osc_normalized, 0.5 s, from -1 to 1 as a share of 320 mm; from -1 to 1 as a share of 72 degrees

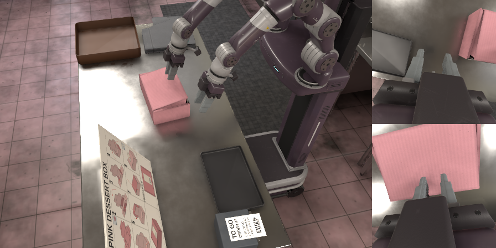R 597 -17 141, 26 1 -97, 9 -100 1, 27. L 531 240 199, 37 3 -93, 10 -100 0, 40. Base. Camera 790 1062 1086, -16 -63 -76, -97 23 1

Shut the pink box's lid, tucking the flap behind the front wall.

[-0.008, 0.006, -0.122, 0.000, 0.000, 0.000, 0.42, 0.001, -0.001, 0.000, 0.000, 0.000, 0.000, 0.15, 0.000, 0.000, 0.000]
